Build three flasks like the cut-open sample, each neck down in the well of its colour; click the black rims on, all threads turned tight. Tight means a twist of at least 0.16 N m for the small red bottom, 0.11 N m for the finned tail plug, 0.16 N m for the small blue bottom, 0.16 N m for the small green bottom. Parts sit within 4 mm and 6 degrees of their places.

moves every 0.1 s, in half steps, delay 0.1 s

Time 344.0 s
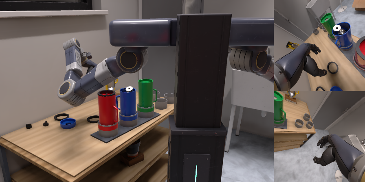C518 R600590572500600500478500597044t515517624i524576625m506576625r490540566l478539559e660579507 L442598572499600499430499429072t515497624i524410625m506410625r490460566l479461559e433586492

L565498488516504499500t500487500i500512500m500512500
L583496480521508498500t500498500i500501500m500501500
L589496478524510497500t501485499i499506500m500506499r500500499l500500499
L591496479527512497500t500498500i500504500m500503500r499500500l500501500e540550472
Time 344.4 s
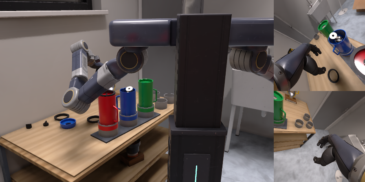C518 R600590572500600500478500597044t515517624i524576625m506576625r490540566l478539559e660579507 L457598570500599512427508433057t515489624i524417625m506417625r490460566l479461559e437593488

L589494478526516494500t500497500i500505500
L587492478526518491500t500490499i500506500m500505500
L584492479523518489500t502471493i499513498m500513497r500499498l500499498
L572496482517516490500t500502500i500499500m500501500r500500501l500499500
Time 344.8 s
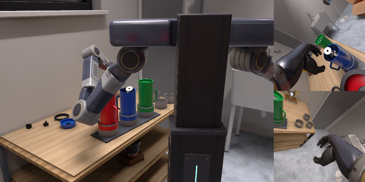C518 R600590572500600500478500597044t515517624i524576625m506576625r490540566l478539559e660579507 L477597566507595531420524445038t515478624i524425625m506424625r490460566l479461559e447604483

L556498486513514492500m500496501
L530500492506508495500r500500501
L510500497502504497500
hold
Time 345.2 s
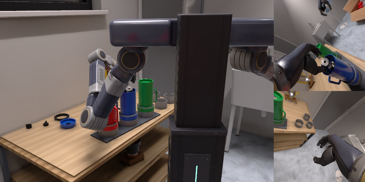C518 R600590572500600500478500597044t515517624i524576625m506576625r490540566l478539559e660579507 L487596564515592537417532454044t515482624i524423625m506423625r490460566l478460559e455610481

hold
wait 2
L498500499
L497500498
hold
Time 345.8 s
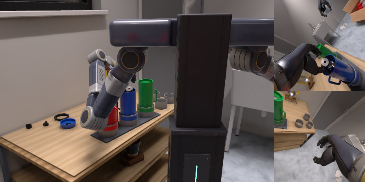C518 R600590572500600500478500597044t515517624i524576625m506576625r490540566l478539559e660579507 L487596564516591537417533454046t515483624i524423625m506423625r490460566l478460559e456610481

hold
hold
L501502498
L502506501498500499500e497498498
L502508501497498498500
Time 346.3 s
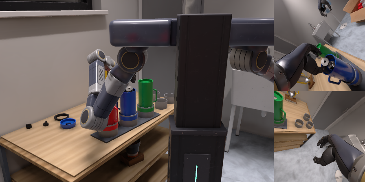C518 R600590572500600500478500597044t515517624i524576625m506576625r490540566l478539559e660579507 L487597564516591537417533454046t515483624i524423625m506423625r490460566l478460559e456611481

L502508501497498498500
L502510504497500498500
L502510504497500498500
L502510501498500496500
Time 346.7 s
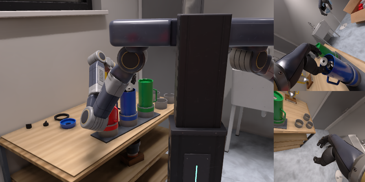C518 R600590572500600500478500597044t515517624i524576625m506576625r490540566l478539559e660579507 L487599565517592535418533453046t515483624i524423625m506423625r490460566l478460559e456611481

L502510501
L502508501498500499500
L502508501
L500508503
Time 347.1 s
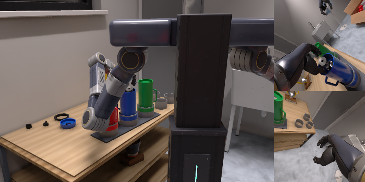C518 R600590572500600500478500597044t515517624i524576625m506576625r490540566l478539559e660579507 L488601566519592533419534452046t515483624i524423625m506423625r490460566l478460559e457611481

L500508503
L502508501
L502508501
L502506501
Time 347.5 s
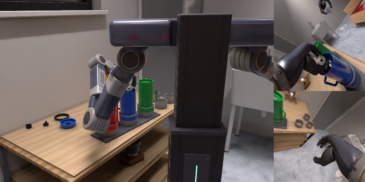C518 R600590572500600500478500597044t515517624i524576625m506576625r490540566l478539559e660579507 L488603567519593533419534452046t515483624i524423625m506423625r490460566l478460559e458612481

L502504501
hold
hold
L500500497t500496500i500504500m500503500
Lt500494500i500505500m500505500
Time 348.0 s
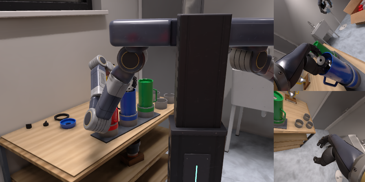C518 R600590572500600500478500597044t515517624i524576625m506576625r490540566l478539559e660579507 L488605567519592533419534452046t515483624i524423625m506423625r490460566l478460559e459612481

Li500505500
Lt500496500i500505500m500505500
Lt500496500i500505500m500505500
Li500501500m501500500
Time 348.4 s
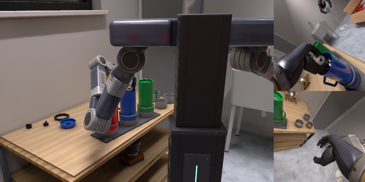C518 R600590572500600500478500597044t515517624i524576625m506576625r490540566l478539559e660579507 L488605567519592533419534452036t515478624i524427626m506427625r490460566l478460559e459612480

Li500503499m500501499
Lt501491498i499505498m500504498r500500498l501500498
Lt502487497i499508498m499508498r500500497
Lm500507498l501500497
